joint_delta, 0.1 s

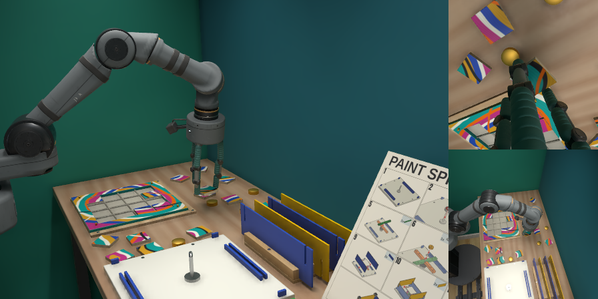R joints 1 10 41 80 -9 74 -50, 632 -35 74, -3 19 -98, 21 -96 -19, 57. Torso joints 682. Base. Camera 138 -1195 522, 42 87 -27, 89 -45 -5

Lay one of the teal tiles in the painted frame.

R492469481533474522331498 T499 B500500500
